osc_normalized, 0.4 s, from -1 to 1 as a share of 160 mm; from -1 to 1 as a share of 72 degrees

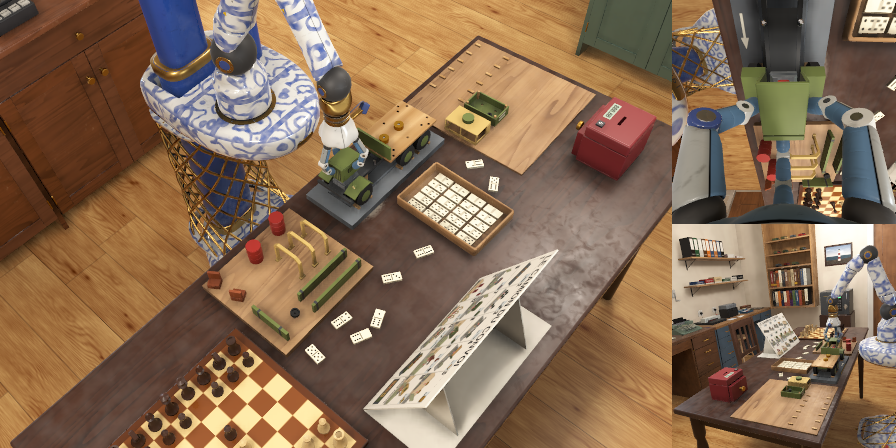R 386 -2 152, 0 0 -100, 84 -54 0, 52, tips 0 -36 146, 30 17 146, -28 14 146. Base. Camera 1156 -804 1398, -42 42 -80, 76 65 -6

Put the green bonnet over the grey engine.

[0.002, -0.006, -0.036, 0.000, 0.007, -0.007, 0.49, 0.000, 0.000, 0.000, 0.000, 0.000, 0.000, 0.000, 0.000, 0.000, 0.000, 0.000, 0.000]
